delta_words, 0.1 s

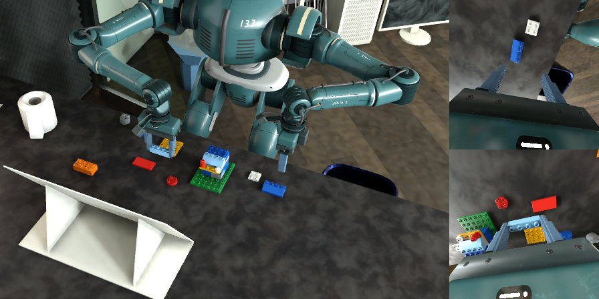R -141 1083 1094, 0 100 0, -93 0 37, 62. L 222 1047 1037, 0 100 0, 37 0 93, 74. Base. Camera 1169, 3 70 71, 100 -4 0

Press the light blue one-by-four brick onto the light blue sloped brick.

R right 50 up 15 near 3 tipaway 0 close 10 B500500500
